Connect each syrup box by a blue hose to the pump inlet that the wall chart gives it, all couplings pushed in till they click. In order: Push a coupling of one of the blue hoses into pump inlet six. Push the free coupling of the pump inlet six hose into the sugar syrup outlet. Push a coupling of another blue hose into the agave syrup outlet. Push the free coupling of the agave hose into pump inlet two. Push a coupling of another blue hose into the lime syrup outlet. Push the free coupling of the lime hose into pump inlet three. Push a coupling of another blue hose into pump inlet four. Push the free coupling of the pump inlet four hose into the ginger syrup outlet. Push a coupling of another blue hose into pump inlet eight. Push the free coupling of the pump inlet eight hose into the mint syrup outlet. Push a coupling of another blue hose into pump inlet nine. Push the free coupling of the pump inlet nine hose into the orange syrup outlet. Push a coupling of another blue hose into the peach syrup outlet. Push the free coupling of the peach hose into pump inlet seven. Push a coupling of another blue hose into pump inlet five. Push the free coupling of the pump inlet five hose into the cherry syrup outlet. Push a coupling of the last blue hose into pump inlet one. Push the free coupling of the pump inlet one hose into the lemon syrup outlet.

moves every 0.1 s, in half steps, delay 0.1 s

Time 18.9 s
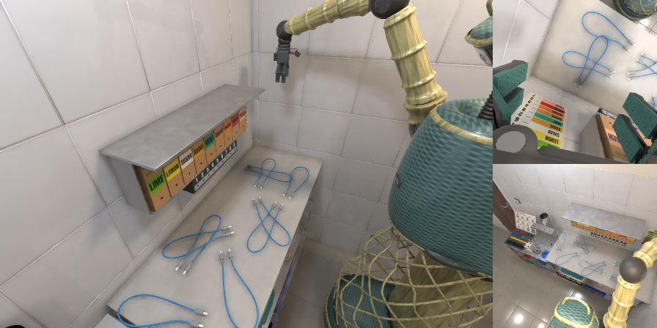C535 R548582574499600500473500404112e619496481

hold
R505502494501498494500
R514504484500492485500
R521518459503482470500
R525538426506470454500
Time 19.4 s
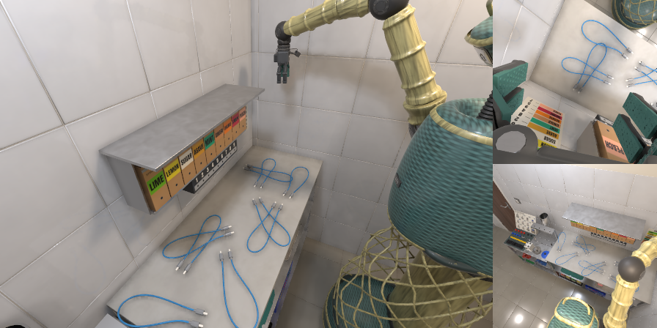C535 R551584571511599501480503402112e616497477

R521554402507458446500
R512564389507450446500
R507568393509444451500e477516421
R503570402510440458500e509494462
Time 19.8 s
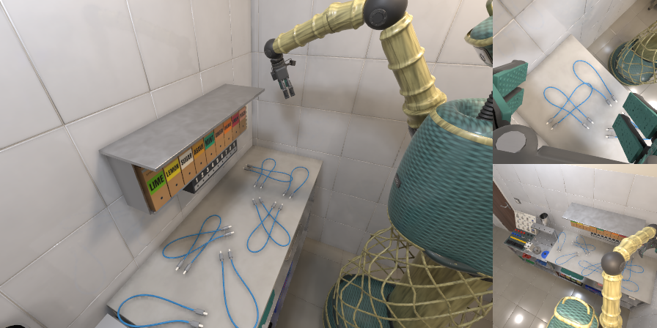C535 R554597548544588518519511402112e607502458

R501568412511438466500e522484486
R494566418513438471500e520486489
R486564421514438475500e514490493
R482562424516440479500e510494498
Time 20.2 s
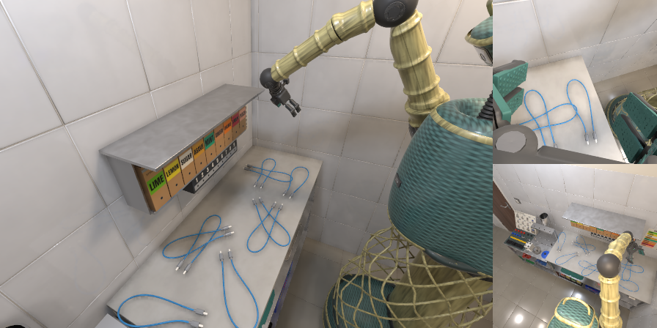C535 R553612530547574549563510423112e611499455

R483558431517442482500e503498503
R484556440518442484500e496502509
R483556446517444486500e491506516
R480554447517446488500e484512521
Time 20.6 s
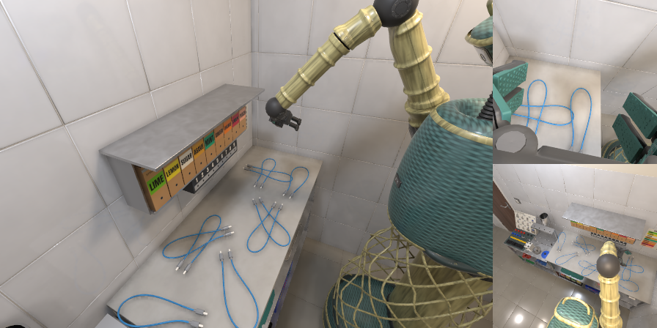C535 R549625516528559575591509459112e610500456

R479554451518446489500e476518509
R478554452518446489500e470522499
R479552455516446490500e468524507
R478552457514446489500e467526514
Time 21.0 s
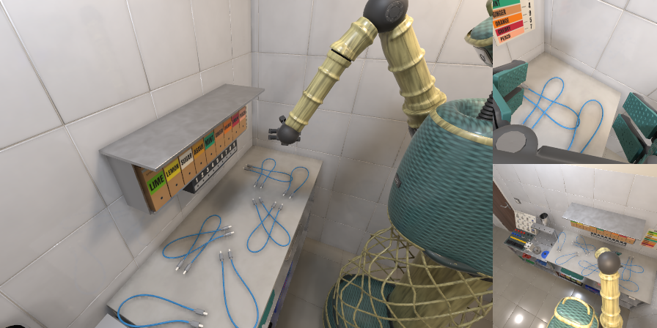C535 R544636506499547588600503500112e604505457

R479552464513446491500e467526524
R479550468510446493500e472524513
R480548471504446495500e480518495
R483544470500448496500e484514491
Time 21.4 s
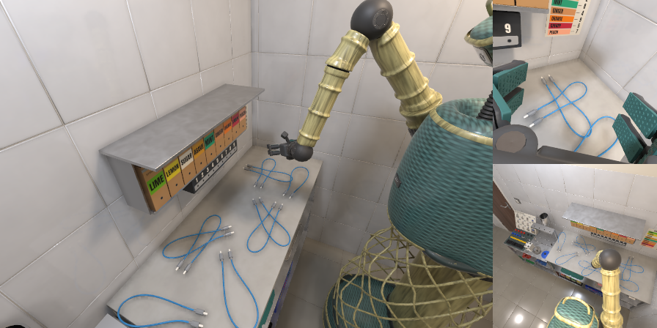C535 R539647498465541584592496540112e598510459

R486538474497452497500e486512507
R488534479496454500500e489510524
R490530484495460502500e491510533
R492522488493468501500
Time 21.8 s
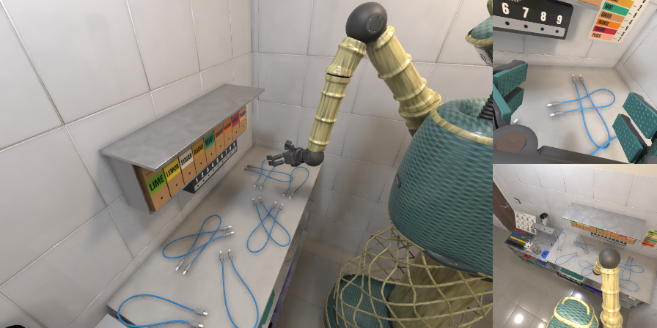C535 R536655492440544567573497568112e595513462

R493514490495476502500
R497508492497484503500
R499504497497492501500
hold
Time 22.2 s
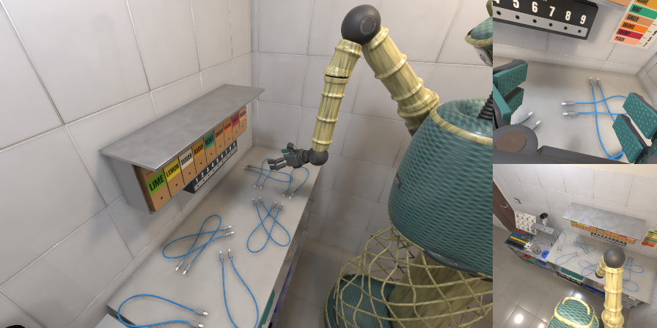C535 R535658491431545557564500577112e594514468

hold
hold
hold
B500500502
B500500507
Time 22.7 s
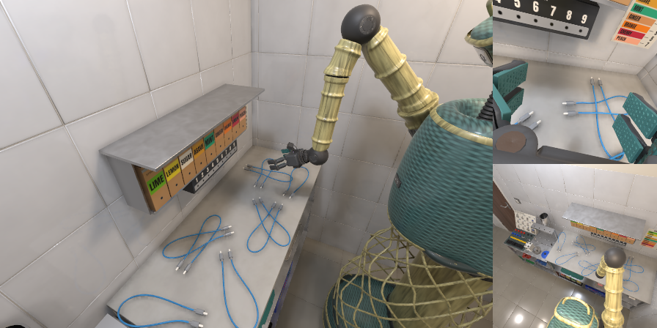C535 R535658491431545557564500577112e594514468

B500500514
B500500521
R499500497 B500500527
R499500497 B500500534
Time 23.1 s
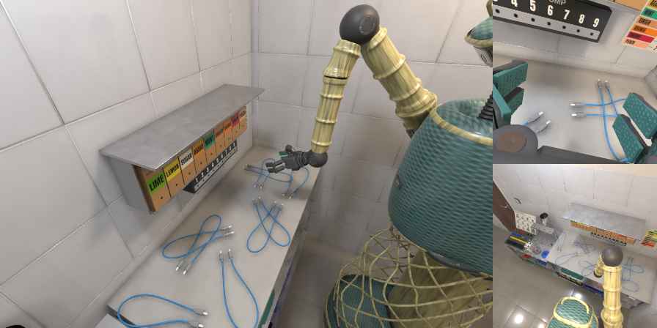C535 R530658481428545552559500581112e590514462

R499500497 B500500540
B500500547
B500500552
B500500557
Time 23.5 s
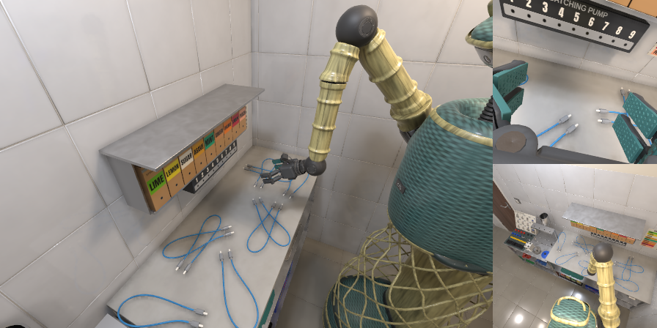C535 R521658459421545542547500588112e583514448

R499498497 B500500562
B500500567
B500500571
R501500498 B500500575
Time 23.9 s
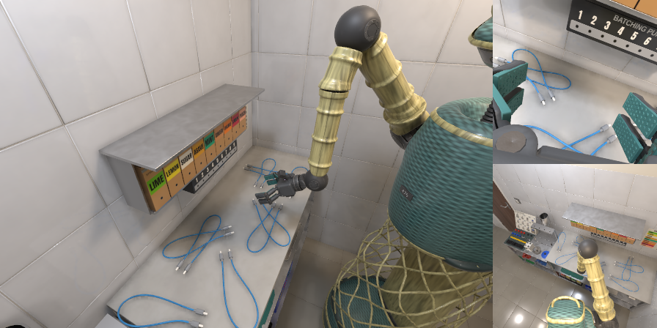C535 R513657424415545526529500596112e577513426

B500500578
B500500580
B500500582
B500500583
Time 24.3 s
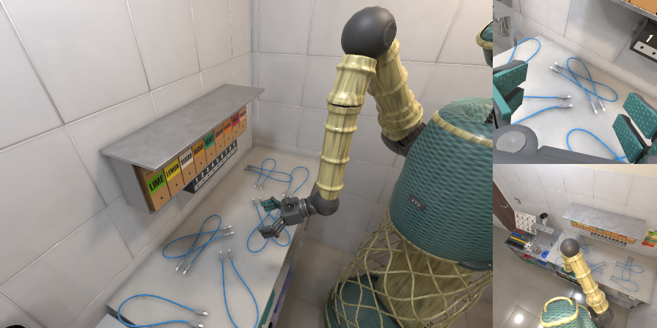C535 R513658382411545504505500600112e574514399

B500500584
B500500584
B500500584
B500500583
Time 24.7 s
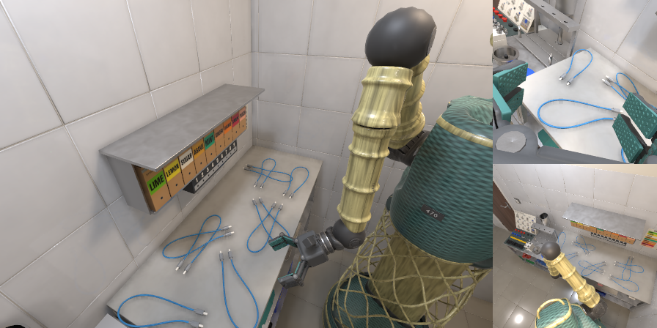C535 R524658338413545482480500598112e579514370

B500500582
B500500580
B500500577
B500500574
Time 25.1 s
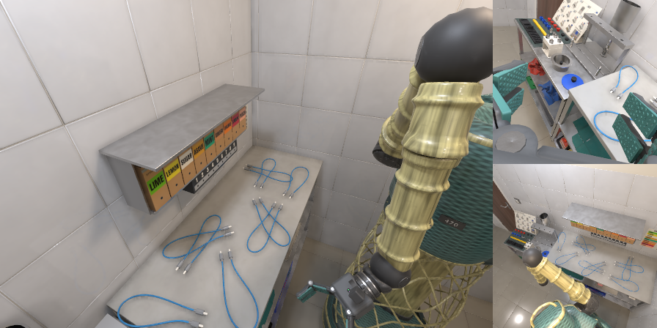C535 R545658301420545461457500590112e590514345

B500500571
B500500567
B500500561
B500500556
